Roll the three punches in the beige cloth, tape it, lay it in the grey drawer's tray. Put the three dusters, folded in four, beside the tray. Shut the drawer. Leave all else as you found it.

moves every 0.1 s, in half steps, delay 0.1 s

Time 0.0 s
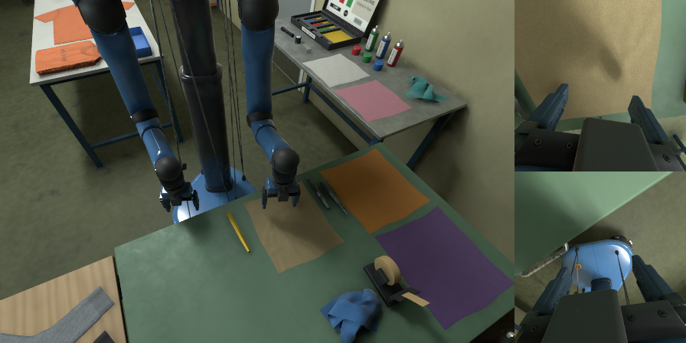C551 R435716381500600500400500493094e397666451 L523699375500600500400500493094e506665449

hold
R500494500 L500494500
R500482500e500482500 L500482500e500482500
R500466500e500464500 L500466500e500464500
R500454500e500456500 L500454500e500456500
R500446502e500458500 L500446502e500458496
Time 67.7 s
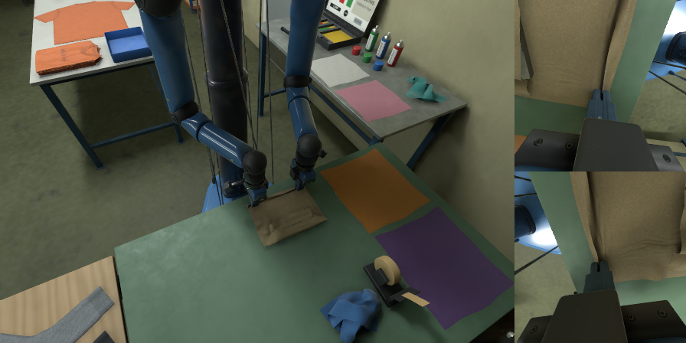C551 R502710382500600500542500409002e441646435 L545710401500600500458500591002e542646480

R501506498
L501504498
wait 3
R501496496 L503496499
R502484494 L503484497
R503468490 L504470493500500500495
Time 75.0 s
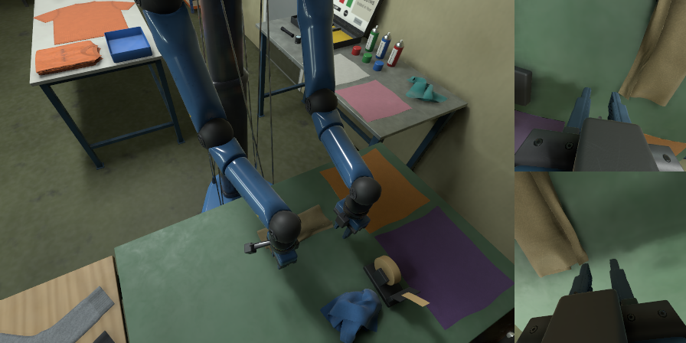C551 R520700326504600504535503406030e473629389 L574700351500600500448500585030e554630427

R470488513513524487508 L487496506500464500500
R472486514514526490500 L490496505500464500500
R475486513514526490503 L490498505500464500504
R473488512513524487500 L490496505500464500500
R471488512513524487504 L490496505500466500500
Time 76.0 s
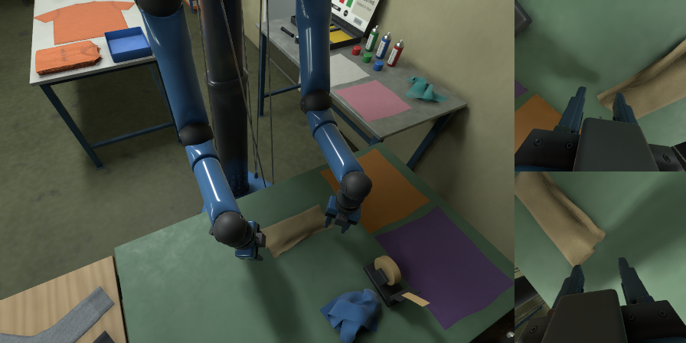C551 R505692333532593519490523403054e457637397 L568699354500600500406500533044e551633432

R473488512514524488503 L490496505500466500505
R477488513516522489500 L489496507500464500500
R483490513519518487503 L489498507500464500500
R489492515521514486500 L490498505500464500500
R493494515523510487503 L490496505500464500504
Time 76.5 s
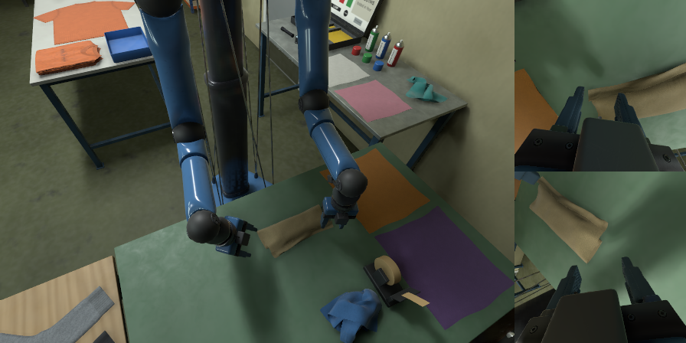C551 R498689337547585524474539412064e451640401 L565698355500600500400500500049e550634433

R493494515525508487500 L490496505500466500500
R493494515526508485503 L490498505500466500500
R493494515526510485500 L490496505500464500500
R493494515525510487503 L490496505500464500504
R493494515525510487500 L487498506500464500500
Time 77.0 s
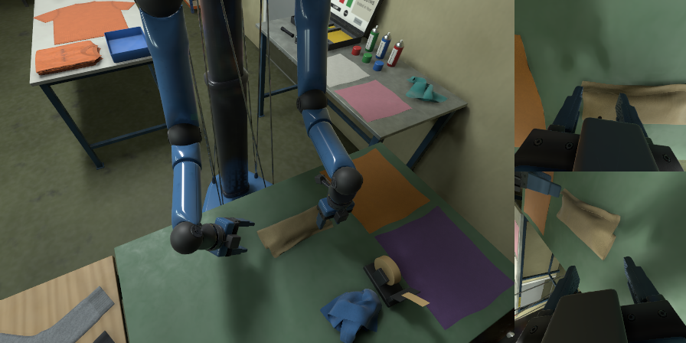C551 R496688341561570537473562426070e449639398 L562697356501600500406501466053e549635435

R495494515526510485503 L485502506500466500500
R494494513526510485500 L484502505500466500500
R494492513525508487500 L484502505499464502504
R492492512525508487500 L484502505499464502500
R494494513524510485505 L484502505500464500500
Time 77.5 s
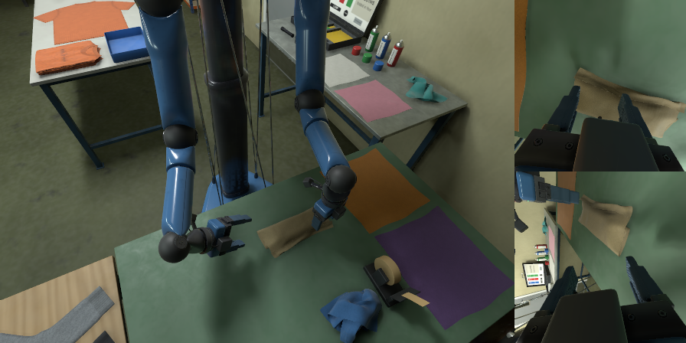C551 R494686344573551546477581446076e446638395 L558697358500600500423500437061e547636437

R494492513524510485500 L484502505500464500500
R491492514526510485503 L484502505500466500503
R492492512525510487500 L484502505500466500500
R492492510525510487503 L484502505500464500500
R492492510526510485500 L484502505500464500500
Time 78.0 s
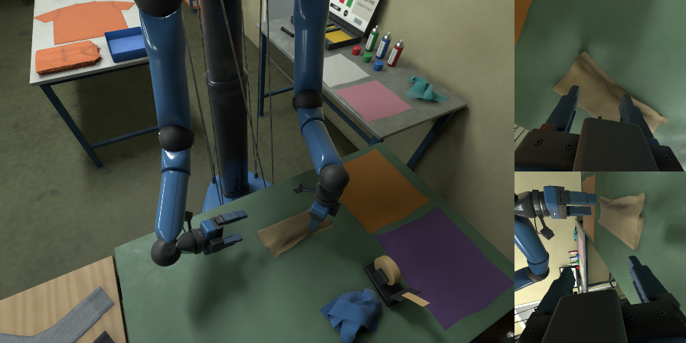C551 R492684348583529548485594469084e444637394 L554698359500600500448500415064e546637439

R492492512526510485503 L484502505500464500504
R492492512525510487500 L484502505500466500500
R492494510523508487500 L484502505500466500500
R493496508518506489500 L484502505500464500500
R494496504513506492500 L484502505500464500504
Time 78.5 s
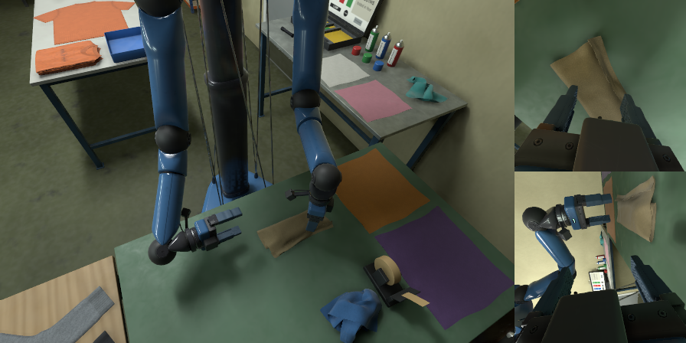C551 R490682351590506544496600493090e441637393 L549699360500600500480500402068e544638440

R497496503508504496500 L484502505500464500500
L484502505500464500500
L486502504500466500500
L484502503500466500503
L484502505500464500500
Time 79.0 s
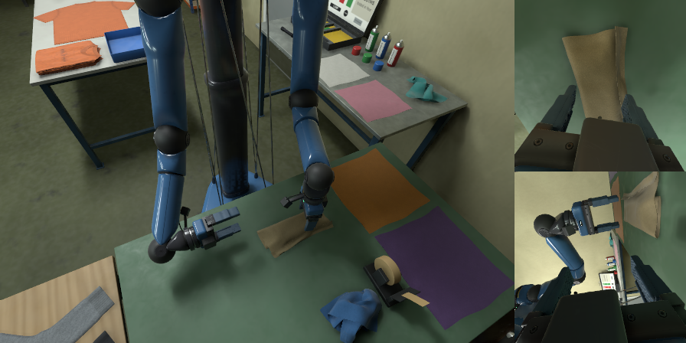C551 R490682351591500542500600500090e441637393 L545699362500600501514501401072e543639441

L484502505500466500500
L488500505500472500500
L491500503500480500500
L495500503500490500500
hold
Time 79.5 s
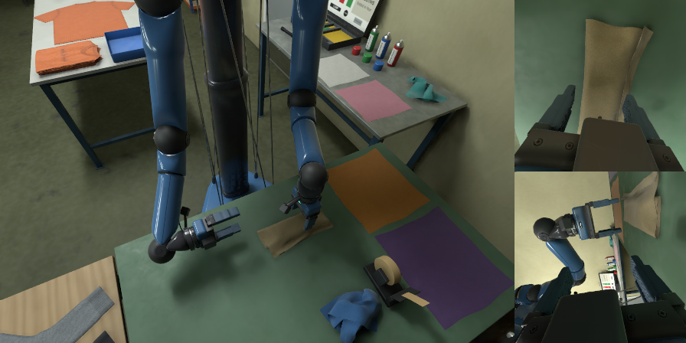C551 R490682351591500542500600500090e441637393 L541700363500600501541500409075e542639442

hold
L500510500
L500520500
L500522500497500501500
L500520500
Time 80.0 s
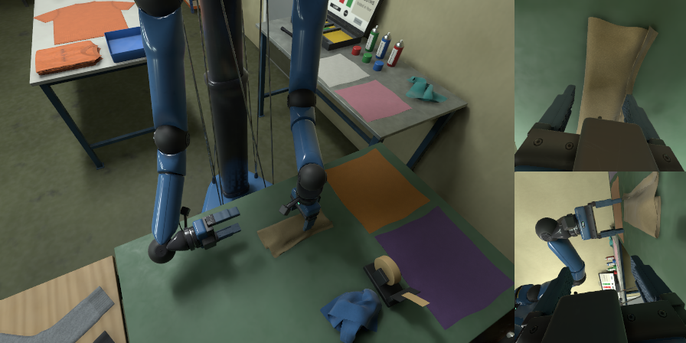C551 R490682351591500542500600500090e441637393 L541702363500600501542501409075e542639442

L502522501
L502520501
L500520500
L500520500
L500512500
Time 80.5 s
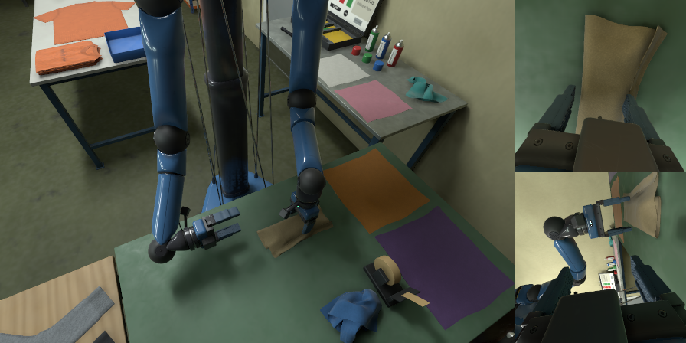C551 R490682351591500542500600500090e441637393 L541708363500600500542500409075e542639442

hold
hold
L499500502500500500494
L500500500
hold
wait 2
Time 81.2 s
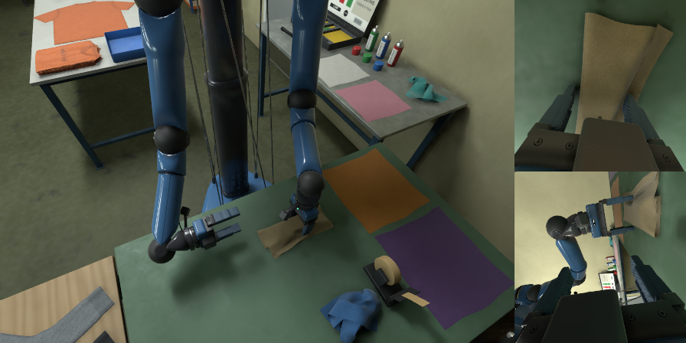C551 R490682351591500542500600500090e441637393 L541710363500600500542500409069e542639442

hold
L500500500500500500494
hold
hold
L500498500500500500491
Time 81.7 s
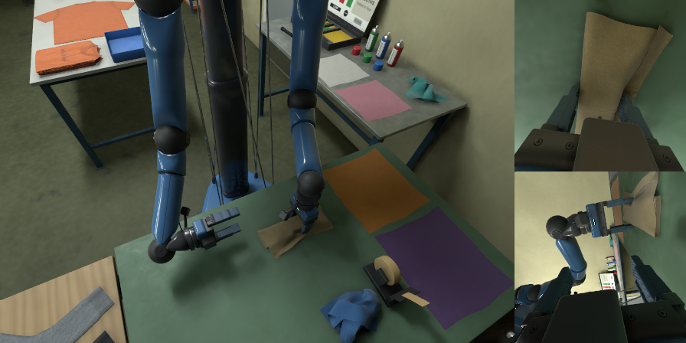C551 R490682351591500542500600500090e441637393 L541710363500600500542500409063e542639442

hold
L500500500
L500500500500500500493
hold
L500500500500500500491
